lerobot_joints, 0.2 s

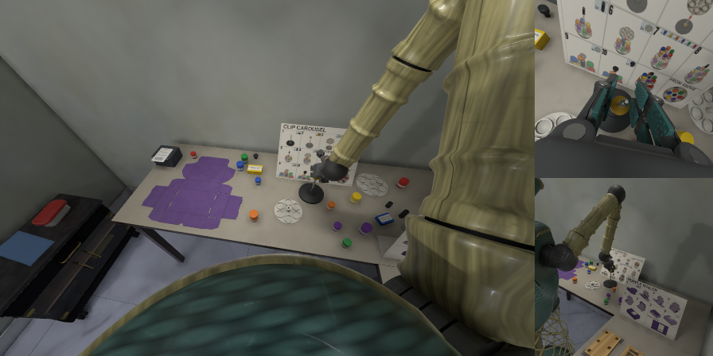R joints 136 20 -4 134 10 41 -18, 638 -354 163, 62 -15 -77, -23 -97 -1, 31. Torso joints 716. Base. Camera 127 -16 781, 64 -12 -76, -19 -98 0
{"j1.pos": 136.5, "j2.pos": 20.4, "j3.pos": -3.7, "j4.pos": 134.3, "j5.pos": 10.3, "j6.pos": 40.8, "j7.pos": -18.0, "grip.pos": 27, "t1.pos": 716.1, "forward.pos": 0.0, "left.pos": 0.0, "turn_left.pos": 0.0}

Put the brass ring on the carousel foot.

{"j1.pos": 132.6, "j2.pos": 21.2, "j3.pos": -2.8, "j4.pos": 133.0, "j5.pos": 9.1, "j6.pos": 43.1, "j7.pos": -17.5, "grip.pos": 22, "t1.pos": 716.2, "forward.pos": 0.0, "left.pos": 0.0, "turn_left.pos": 0.0}
